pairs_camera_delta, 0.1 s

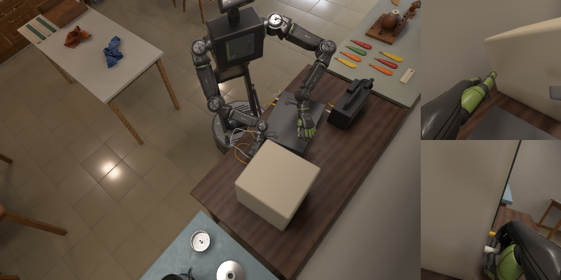R 277 139 1572, 25 81 53, -72 53 -46, 0, tips 16 36 105, 19 56 107, 6 45 62, -10 43 56, -22 42 50. L 479 -20 1480, -16 77 61, -36 -63 69, 0, tips 64 -96 80, 23 -80 104, 5 -84 111, -13 -78 106, -32 -68 91. Base. Camera 1501, -14 -48 -87

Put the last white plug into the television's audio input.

R: position x=+10 y=+1 z=-7 rotation rx=-0.5 ry=+0.3 rz=-0.2 thumb thumb_x=+7 thumb_y=+26 thumb_z=-19 index index_x=+6 index_y=-25 index_z=-21 middle middle_x=+0 middle_y=+0 middle_z=+0 ring ring_x=+0 ring_y=+0 ring_z=+0 little little_x=+0 little_y=+0 little_z=+0 | L: position x=+1 y=+1 z=+0 rotation rx=+0.1 ry=-0.1 rz=+0.0 thumb thumb_x=+0 thumb_y=+0 thumb_z=+0 index index_x=+0 index_y=+0 index_z=+0 middle middle_x=+0 middle_y=+0 middle_z=+0 ring ring_x=+0 ring_y=+0 ring_z=+0 little little_x=+0 little_y=+0 little_z=+0 | base forward=+0 left=+0 turn_left=+0.0
